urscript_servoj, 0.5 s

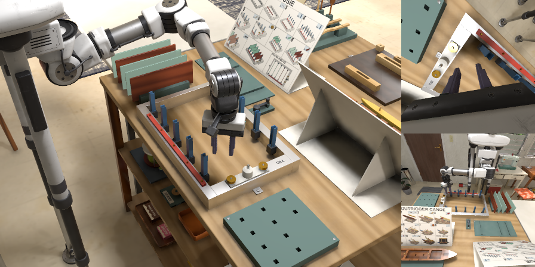R joints 2 104 92 102 77 85 28, 541 -409 127, 1 -1 -100, -76 65 -1, 36. Torso joints 608. Base. Camera 12 -1184 992, 38 65 -65, 86 -51 0
servoj([0.0398, 1.8110, 1.6084, 1.7760, 1.3499, 1.4801, 0.4822])
rq_move(173)
set_torso([0.608])
set_base([0.000, 0.000, 0.0000])

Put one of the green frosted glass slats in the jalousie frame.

servoj([-0.3901, 1.8868, 1.5556, 2.1113, 1.2908, 1.4195, -0.0426])
rq_move(179)
set_base([0.000, 0.000, -0.0001])
